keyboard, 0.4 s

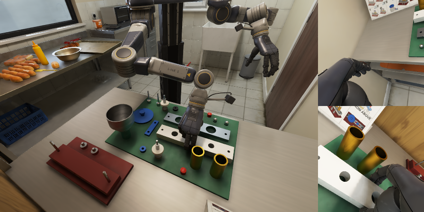R 106 464 351, 0 100 0, -46 0 -89, 48, tips 15 16 125, 24 79 125, 6 79 125, -10 42 56, -22 42 51. L 440 309 631, 0 100 1, -26 0 97, 96, tips 15 12 123, 21 -106 124, 4 -106 125, -13 -107 122, -28 -104 102. Base. Camera 1321, -3 63 78, 100 6 0

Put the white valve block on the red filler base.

R> x15
